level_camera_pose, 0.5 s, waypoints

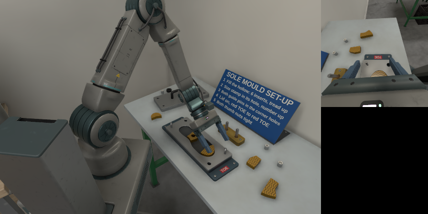R 168 613 568, 43 69 -58, -80 0 -60, 87. Base. Camera 711, -5 59 80, 100 9 0
R542653392543569442420500440087 B500500500

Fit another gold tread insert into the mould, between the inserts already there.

R572654365560566455440501420087
